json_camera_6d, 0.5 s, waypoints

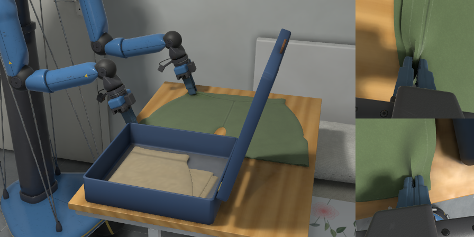R -156 25 1823, 41 87 27, -35 43 -83, 4. L 61 -115 2101, 36 87 33, -28 44 -85, 10. Base. Camera 886, -1 -89 -46
{"right": {"position": [-0.156, 0.025, 1.823], "rotation": [0.843, -0.245, -0.479, -0.350, 0.427, -0.834], "gripper": 0.004}, "left": {"position": [0.061, -0.115, 2.101], "rotation": [0.889, -0.218, -0.404, -0.279, 0.443, -0.852], "gripper": 0.010}, "base": [0.000, 0.000, 0.000]}

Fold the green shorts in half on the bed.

{"right": {"position": [-0.147, -0.027, 1.793], "rotation": [0.849, -0.234, -0.473, -0.346, 0.430, -0.834], "gripper": 0.005}, "left": {"position": [0.066, -0.146, 2.083], "rotation": [0.892, -0.211, -0.401, -0.279, 0.441, -0.853], "gripper": 0.006}, "base": [0.000, 0.000, 0.000]}
